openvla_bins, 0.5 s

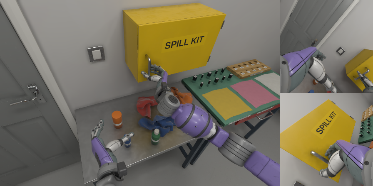R 41 -111 718, -73 -49 47, 68 -50 53, 50, tips 15 15 124, 21 79 125, 4 79 125, -12 80 122. L -84 125 515, 36 -43 82, 92 28 -26, 96, tips 15 12 123, 21 -106 124, 4 -106 125, -13 -107 122. Base. Camera 824, 2 -71 -70

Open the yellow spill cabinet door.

128 128 128 128 128 128 105 128 132 128 128 124 128 128 124 128 128 124 128 128 128 128 128 128 128 255 128 128 128 128 128 128 128 128 128 128 128 128 128 128 128
